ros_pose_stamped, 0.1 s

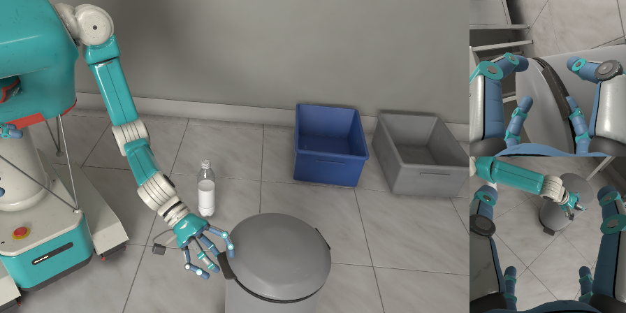R 411 -23 645, 24 81 -53, 86 -43 -27, 126, tips 0 -73 123, 72 0 123, 0 72 123, -72 0 123. L 677 266 379, 85 17 -49, -17 -80 -58, 59, tips 0 37 123, 37 0 123, 0 -36 123, -37 0 124. Camera 1084 -46 1078, -60 51 -61, 63 78 3
right_pose: {position: {x: 0.4106, y: -0.0229, z: 0.6451}, orientation: {x: -0.776, y: -0.406, z: -0.335, w: 0.347}}
right_gripper: {position: 0.1261}
right_thumb: {thumb_x: 0.0000, thumb_y: -0.0725, thumb_z: 0.1232}
right_index: {index_x: 0.0724, index_y: 0.0000, index_z: 0.1233}
right_middle: {middle_x: 0.0000, middle_y: 0.0724, middle_z: 0.1233}
right_ring: {ring_x: -0.0724, ring_y: 0.0000, ring_z: 0.1233}
left_pose: {position: {x: 0.6773, y: 0.2657, z: 0.3788}, orientation: {x: -0.833, y: 0.226, z: -0.451, w: 0.225}}
left_gripper: {position: 0.0594}
left_thumb: {thumb_x: 0.0000, thumb_y: 0.0368, thumb_z: 0.1233}
left_index: {index_x: 0.0369, index_y: 0.0000, index_z: 0.1234}
left_middle: {middle_x: 0.0000, middle_y: -0.0361, middle_z: 0.1234}
left_ring: {ring_x: -0.0372, ring_y: 0.0000, ring_z: 0.1236}

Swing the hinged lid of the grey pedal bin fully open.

right_pose: {position: {x: 0.4103, y: -0.0229, z: 0.6453}, orientation: {x: -0.776, y: -0.406, z: -0.336, w: 0.347}}
left_pose: {position: {x: 0.6792, y: 0.2699, z: 0.4091}, orientation: {x: -0.834, y: 0.201, z: -0.474, w: 0.199}}
left_gripper: {position: 0.0599}
left_thumb: {thumb_x: 0.0000, thumb_y: 0.0372, thumb_z: 0.1235}
left_index: {index_x: 0.0364, index_y: 0.0000, index_z: 0.1235}
left_middle: {middle_x: 0.0000, middle_y: -0.0364, middle_z: 0.1235}
left_ring: {ring_x: -0.0364, ring_y: 0.0000, ring_z: 0.1235}
